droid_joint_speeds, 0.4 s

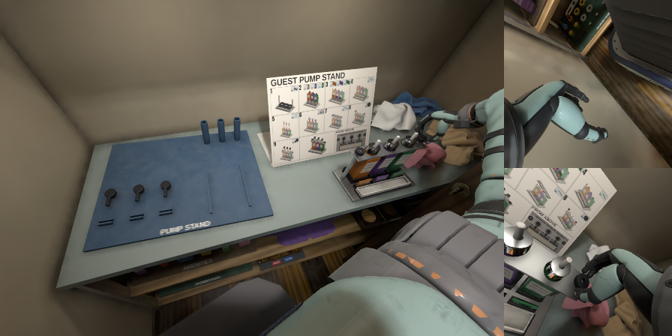R joints -13 61 62 68 92 -96 4, 225 -781 984, -1 0 -100, 89 -45 -1, 30, tips 12 18 104, 20 60 105, 5 61 105. L joints -37 9 -4 87 9 -43 3, 23 325 527, -48 23 -85, -86 5 50, 39, tips 13 -4 104, 12 -75 105, 6 -36 62. Torso joints 268. Base. Head -31 46. Camera 108 -44 1391, 52 -36 -77, -52 -85 5

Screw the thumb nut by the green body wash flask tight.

[0.05, 0.04, 0.00, -0.16, 0.15, -0.07, -0.30, 0.63, 0.000, 0.000, 0.000, 0.000, 0.000, 0.000, 0.000, 0.000, 0.000, 0.00, 0.00, 0.00, 0.00, 0.00, 0.00, 0.00, 0.51, 0.000, 0.000, 0.000, 0.000, 0.000, 0.000, 0.000, 0.000, 0.000, 0.000, 0.000, 0.000, 0.000, 0.00, 0.00]
